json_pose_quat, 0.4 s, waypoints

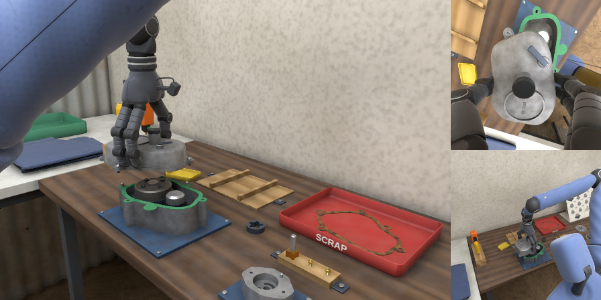R 562 -126 976, 1 1 -100, -98 -21 -1, 109, tips 0 -68 177, 15 59 178, -15 67 178. Camera 17 -756 1238, 76 57 -31, 60 -80 0
{"arm": {"position": [0.562, -0.126, 0.976], "rotation": [0.006, -0.778, 0.629, 0.000], "gripper": 0.109, "thumb": [0.000, -0.068, 0.177], "index": [0.015, 0.059, 0.178], "middle": [-0.015, 0.067, 0.178]}}

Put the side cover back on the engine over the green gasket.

{"arm": {"position": [0.547, -0.181, 0.971], "rotation": [0.005, -0.689, 0.725, -0.001], "gripper": 0.094, "thumb": [0.000, -0.044, 0.176], "index": [0.015, 0.043, 0.178], "middle": [-0.015, 0.045, 0.178]}}
